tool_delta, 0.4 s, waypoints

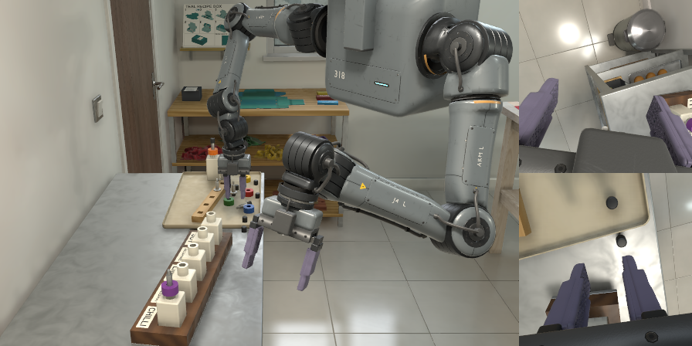R -80 664 1531, 1 100 0, 99 -1 -10, 35. L 23 498 810, -27 94 -19, -89 -17 42, 94. Camera 1640, 0 36 93, 100 1 0

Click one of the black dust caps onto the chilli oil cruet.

R551518561500500482500 L500500500500500500500
